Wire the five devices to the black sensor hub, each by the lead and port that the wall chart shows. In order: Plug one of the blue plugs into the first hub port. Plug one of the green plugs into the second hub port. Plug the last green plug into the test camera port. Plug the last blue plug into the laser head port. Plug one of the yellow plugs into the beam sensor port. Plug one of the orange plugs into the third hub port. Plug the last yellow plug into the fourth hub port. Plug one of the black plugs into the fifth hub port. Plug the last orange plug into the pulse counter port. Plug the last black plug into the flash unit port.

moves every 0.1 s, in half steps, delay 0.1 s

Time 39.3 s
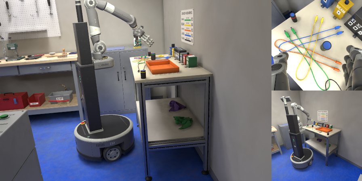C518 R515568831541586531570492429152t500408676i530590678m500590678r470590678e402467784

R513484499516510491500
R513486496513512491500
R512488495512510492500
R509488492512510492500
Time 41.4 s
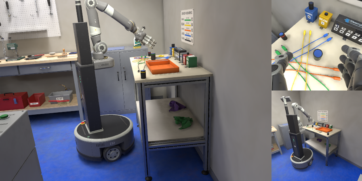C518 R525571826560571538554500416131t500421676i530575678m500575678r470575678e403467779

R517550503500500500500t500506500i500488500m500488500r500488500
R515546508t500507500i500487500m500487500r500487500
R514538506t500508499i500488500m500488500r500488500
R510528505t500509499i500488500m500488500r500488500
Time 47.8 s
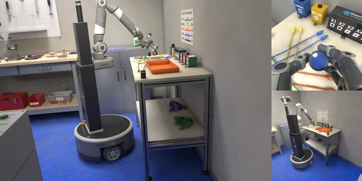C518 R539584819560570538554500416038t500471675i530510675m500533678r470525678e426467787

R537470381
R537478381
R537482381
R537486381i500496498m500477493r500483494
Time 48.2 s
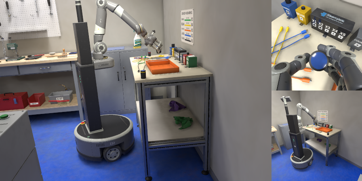C518 R547577794559571539554500416038t500471674i530510675m500533678r470525678e430468785

R537490381
R537494381
R537496381i500497499
R536496380
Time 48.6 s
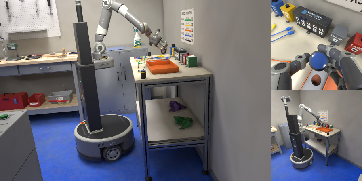C518 R556575767559571539554501416038t500471674i530510675m500533678r470525678e444472782

R536498380
R537500381
R537502381
R536504383
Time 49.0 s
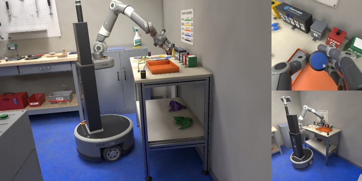C518 R564575740559571539554501416038t500471674i530511676m500533678r470525678e460480774

R534506381
R536510383
R536514385e551570431
R533516391499502499500e544576430
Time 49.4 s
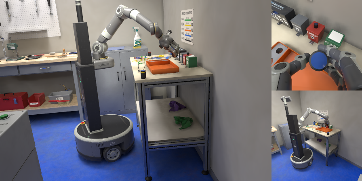C518 R572577714559571539555501416038t500471674i530511676m500533678r470525678e474493759

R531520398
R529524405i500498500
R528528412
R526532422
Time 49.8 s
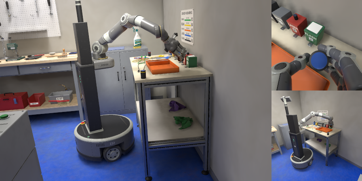C518 R579581690558571539555501416038t500471674i530511676m500533678r470525678e482512742

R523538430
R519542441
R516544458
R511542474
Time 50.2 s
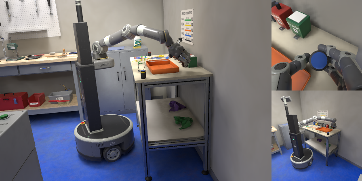C518 R584590675558571539555501416038t500472674i530511676m500533678r470525678e483534725

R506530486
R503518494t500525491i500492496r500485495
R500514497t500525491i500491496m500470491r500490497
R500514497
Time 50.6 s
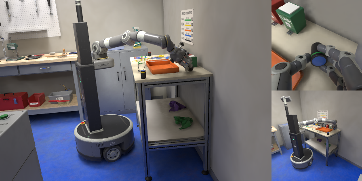C518 R586597671559571539554500416039t500473674i530508675m500535679r470519676e482543720

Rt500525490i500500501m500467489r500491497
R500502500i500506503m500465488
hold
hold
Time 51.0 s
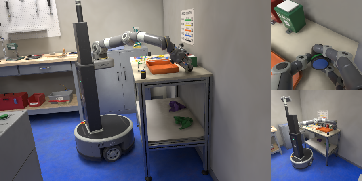C518 R586598671560570538554500416038t500475674i530500671m500537679r470515675e482544720

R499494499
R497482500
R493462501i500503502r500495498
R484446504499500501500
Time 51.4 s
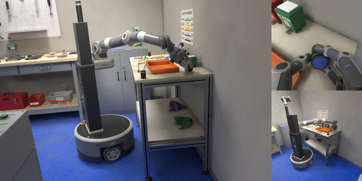C518 R586597670560571538554500416038t500475674i530504673m500537679r470514675e482543720

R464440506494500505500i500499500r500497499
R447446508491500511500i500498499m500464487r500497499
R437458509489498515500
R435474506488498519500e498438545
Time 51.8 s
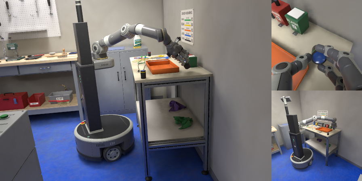C518 R578586671557574535553499415038t500475674i530505674m500537679r470514675e481527727

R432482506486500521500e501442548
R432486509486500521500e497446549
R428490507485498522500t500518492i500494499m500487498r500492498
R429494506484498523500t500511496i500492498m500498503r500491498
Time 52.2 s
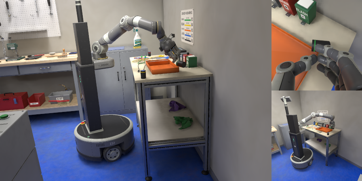C518 R563581672546585527553498415000t500492668i530503673m500510670r470511674e480513738

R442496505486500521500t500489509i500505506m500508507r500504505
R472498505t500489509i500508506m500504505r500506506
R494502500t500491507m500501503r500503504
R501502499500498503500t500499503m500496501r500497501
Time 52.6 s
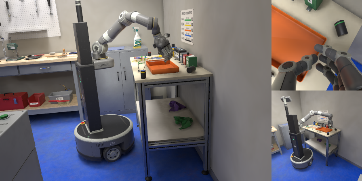C518 R551580673536591519554496416006t500488673i530504677m500517678r470511677e478505746

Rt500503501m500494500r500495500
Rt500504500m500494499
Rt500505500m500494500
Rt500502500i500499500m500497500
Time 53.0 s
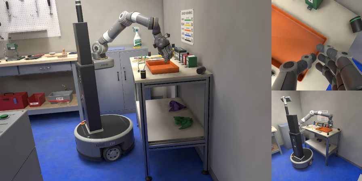C518 R551581673535592519555497416001t500488676i530506678m500512678r470507678e479505745

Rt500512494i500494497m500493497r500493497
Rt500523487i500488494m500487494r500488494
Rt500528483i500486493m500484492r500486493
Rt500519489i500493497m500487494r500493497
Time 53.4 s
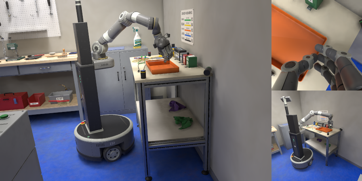C518 R551581673534592519555497416000t500493674i530501675m500511678r470501675e479505745

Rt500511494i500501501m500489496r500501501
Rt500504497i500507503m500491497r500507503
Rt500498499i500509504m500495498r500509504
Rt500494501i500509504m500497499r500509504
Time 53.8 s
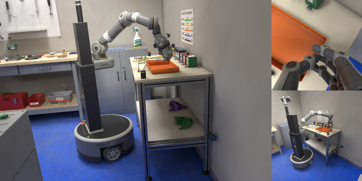C518 R551581673534592519555497416000t500496673i530496673m500513679r470496674e479505745

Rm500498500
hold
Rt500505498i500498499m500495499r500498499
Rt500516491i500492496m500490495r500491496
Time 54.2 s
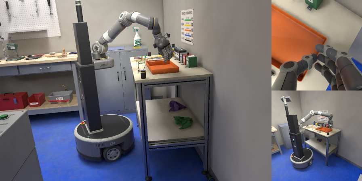C518 R551581673534592519555497416000t500490674i530505677m500512678r470505677e479505745

Rt500526485i500486493m500484493r500486493
Rt500519489i500491496m500487494r500491496
R500498497t500512493i500498500m500489496r500498500
R499492479501510499500t500497499i500514505m500500499r500514505
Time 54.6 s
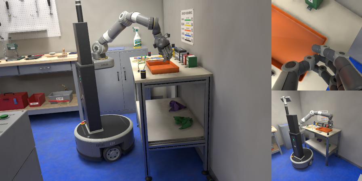C518 R551581673534592519555497416000t500497671i530494672m500513678r470494672e479505745

R498486453503522494500t500466505i500533508m500519502r500541508
R496488419505542490500t500448505i500558505m500538502r500557505
R496496395505560487500t500447503i500546502m500543501
R496502384505572485500m500530499
